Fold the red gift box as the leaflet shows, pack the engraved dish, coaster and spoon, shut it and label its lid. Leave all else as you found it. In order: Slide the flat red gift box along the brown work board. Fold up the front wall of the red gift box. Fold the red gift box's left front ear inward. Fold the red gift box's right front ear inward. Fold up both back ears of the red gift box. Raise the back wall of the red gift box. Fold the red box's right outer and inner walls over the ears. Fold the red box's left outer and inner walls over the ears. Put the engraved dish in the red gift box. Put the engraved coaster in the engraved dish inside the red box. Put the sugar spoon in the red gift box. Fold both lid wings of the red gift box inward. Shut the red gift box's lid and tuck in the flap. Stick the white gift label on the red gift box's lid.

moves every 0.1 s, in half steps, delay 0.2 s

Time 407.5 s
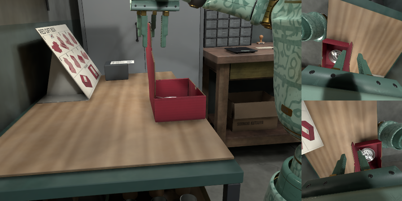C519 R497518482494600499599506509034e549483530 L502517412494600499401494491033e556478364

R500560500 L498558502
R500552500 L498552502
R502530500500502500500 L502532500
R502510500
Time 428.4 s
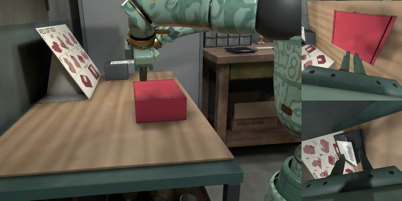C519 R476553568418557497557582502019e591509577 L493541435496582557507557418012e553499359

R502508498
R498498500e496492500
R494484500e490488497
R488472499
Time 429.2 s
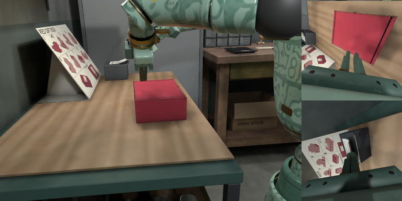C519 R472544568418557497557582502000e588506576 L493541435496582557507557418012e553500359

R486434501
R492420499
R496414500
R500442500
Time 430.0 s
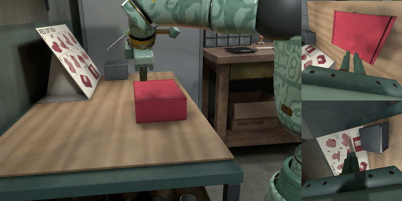C519 R468521568418558497557582502000e584501574 L493541435496582557507557418012e553500359

hold
hold
R502498498
R502498498
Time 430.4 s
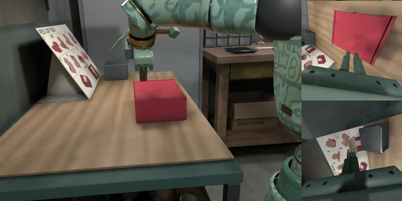C519 R468522567418557497557582502000e584501574 L493541435496582557507557418012e553500359

hold
hold
R517502451
R533502400
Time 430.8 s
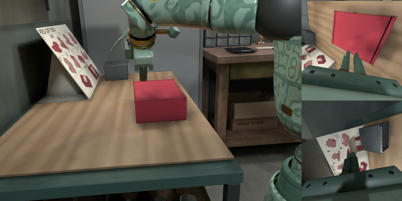C519 R468521567418557497557582502000e584501574 L493541435496582557507557418012e553500359

R540500380500498500500
R540502380e496492498
R538504380500498500500
R538502378
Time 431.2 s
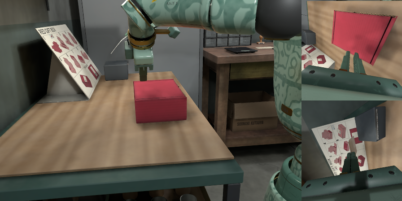C519 R475522548418557497557582502000e586501574 L493541434496582557507558418012e553499359

R540504380500498500500
R540502380
R540502380e450490469
R538502382500498500500e445482460
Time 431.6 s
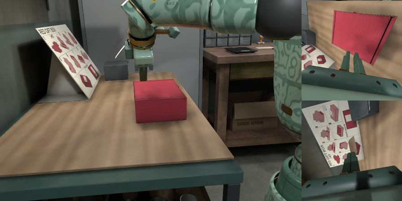C519 R483523522418557496557582503000e579500571 L493541435496582557507557418012e553499359

R538504382
R540502382
R540504382498498498500
R538502382
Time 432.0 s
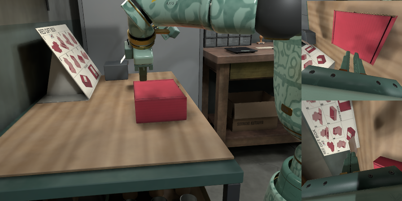C519 R491524496418557496557582504000e566497561 L493541435496582557507557418012e553499359

R538502380500498500500e434476409
R540502382e440470402
R540502382500498500500
R535502390 L504498500
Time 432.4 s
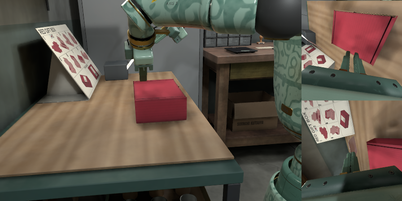C519 R499524470418557494557582504000e552492542 L493541435496582557507557418012e553500359

R523502431
R510500477
hold
hold
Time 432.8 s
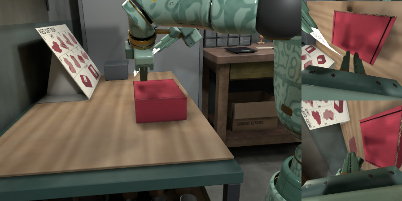C519 R505525452419558494557582505000e546489527 L494541434496582557507558419012e553499359

hold
hold
R504518502 L500502498
R504536504 L498504498
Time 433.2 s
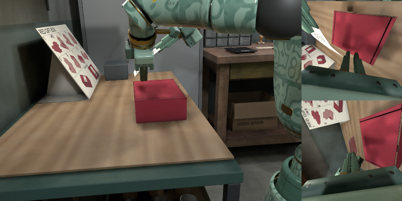C519 R505525452419558494558582505000e546489527 L494541435496582557507558418012e553499359

R504544504
R506542504
R512542503
R518540503 L502500504
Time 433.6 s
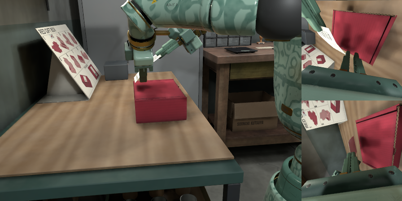C519 R505533453419558494558582505000e546495528 L493542434496582557507557418012e553500359

R522540501 L504510528
R522538501 L506518557
R522538503 L507522569
R520534503 L508524567
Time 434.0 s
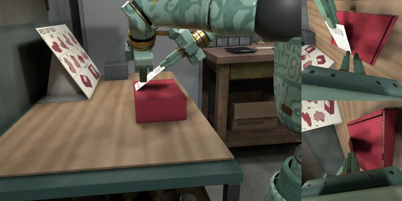C519 R509541453419558494557582505000e545500527 L494543438496582557507557418012e552501363

R514522501 L507528551
L502532530
L501532514
L502528504
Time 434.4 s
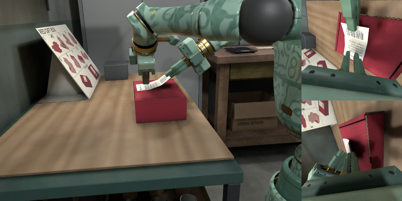C519 R512547454418558494557582504000e545503527 L495549451496582557507557418012e550504371

L500524500
R502500498498498500500
L500520502
hold
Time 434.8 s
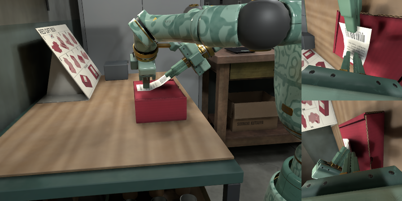C519 R512547454418557495557582505000e545503526 L495552452495581558507558419010e550506371

R498500500500500500500
hold
hold
hold
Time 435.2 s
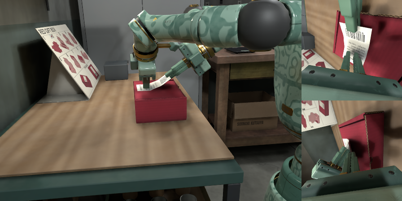C519 R512548454418557495557582505000e545503526 L495552452495581558507558419010e550506371

R498500502500500500534
hold
hold
hold
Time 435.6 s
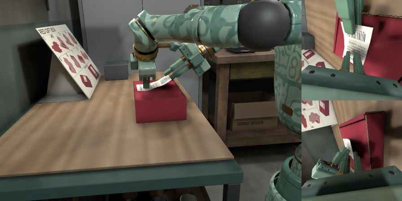C519 R511548454418557495557582505034e545503526 L495552452496581558507558419010e550506371

R502500500
R516500501498498498500
R536498502
R546498505498500500500 L500520502
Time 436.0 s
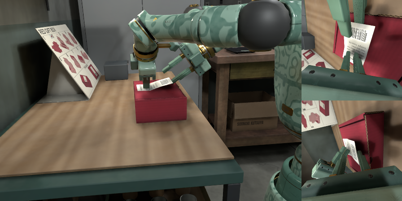C519 R513548454418557494557582505034e545503527 L495552452495581558507558419010e550506371

R546500507500500498500 L500518502
R519494541503502482500 L500506502
R486482585505502462500 L500488502
R471472612503500450500 L508478503
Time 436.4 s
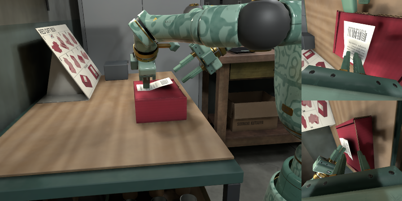C519 R522547457421561494561579505034e546501529 L495552452496582558507558419011e550505371

R470468616503500448500 L520478503
R471468612503502450500 L536492500
R471468612503502450500 L546506501
R470470614505500448500 L534520500
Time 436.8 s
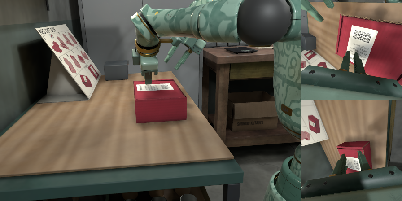C519 R515541482449586496586551507034e560496554 L499549452496582557507557418012e551503368

R472472612505500450500 L516528501
R481480575504500466500 L504522500
R494492530503500486500
L502500500
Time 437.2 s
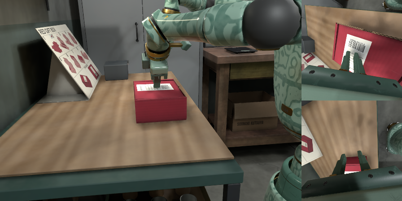C519 R510535503480598497598521507034e566492559 L503552453495582557507558419011e552504365

L502486500
L508478501
L520478501
L536492502
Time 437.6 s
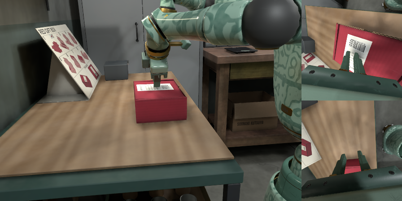C519 R510535504481598498598519508034e566492559 L504550453496582557507557418012e552503365

L546506503e508488476
L536520502
L516530499
R500500500 L504524500
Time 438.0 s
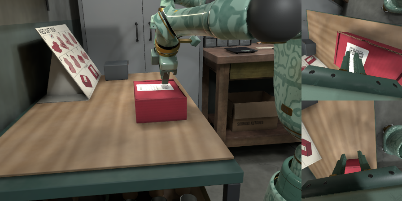C519 R510535504481598498598519508034e566492559 L511550453495582557507557418012e553501361

hold
hold
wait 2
R498500502
hold
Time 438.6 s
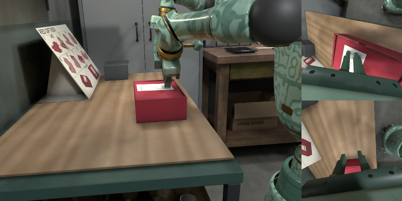C519 R510535504481598499598519508034e565492559 L512552453495582558507558419011e553502361

hold
hold
R498500500500500500506 L500492500498502500529
L500474500
R500500500 L500454502500500500500
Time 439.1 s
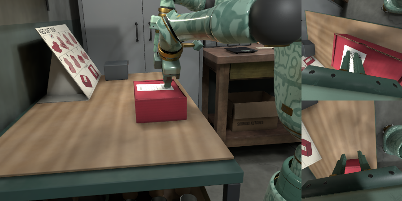C519 R510535504481598499598519508036e565492559 L512552453495582557507558419011e553502361

L503448492
L513456459
L523474421
L529482402
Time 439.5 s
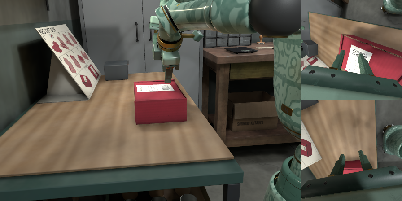C519 R509535504481598498598519508040e565492559 L512543452495582557506557418040e554497357

L531484398
L533484400500500498500
L531484400
L531486400
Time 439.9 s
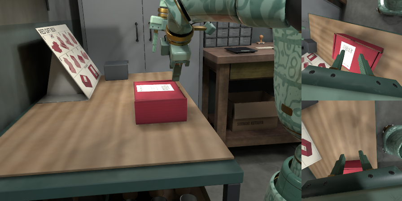C519 R509535504481598498598519508040e565492559 L518539431495582557506558418040e564496338

L531486400e565494432
L531484400
L528484406
L518490441
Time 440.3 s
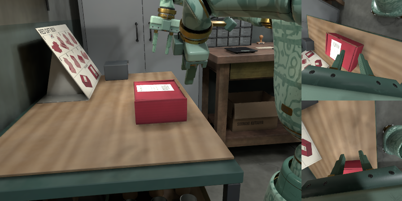C519 R509535504481598498598519508040e565492559 L524536410495582557507558419040e578496324

L507496478
hold
hold
hold
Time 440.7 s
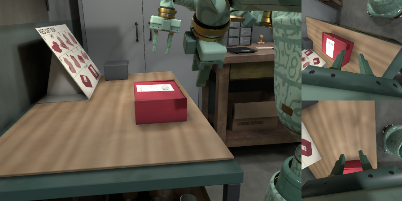C519 R509535504481598498598519508040e565492559 L527534399495582557507557418040e583496319

hold
R502498500 L500500500
R504498498
hold
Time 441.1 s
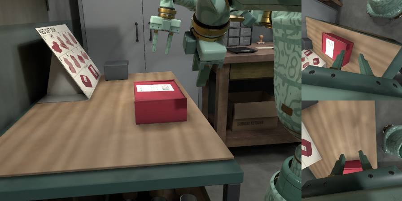C519 R509535504481598499598519508040e565492559 L527534399496582557507557418040e583496320

hold
hold
L500500500
hold
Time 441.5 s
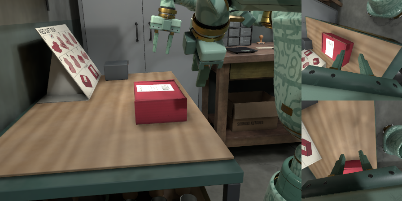C519 R510535504481598499598519508040e565492559 L527534399496582557507557418040e583496320

hold
hold
hold
hold
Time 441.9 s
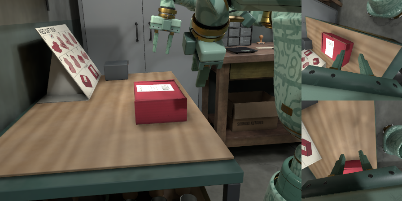C519 R510535504481598499598519508040e565492559 L527535399496582557507557418040e583496320

hold
hold
hold
hold
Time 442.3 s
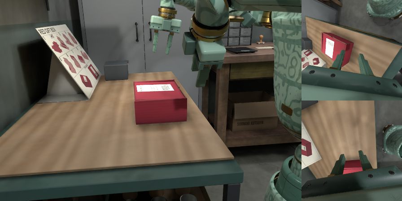C519 R510535504481598499598519508040e565492559 L527535399496582557507557418040e583496320

done
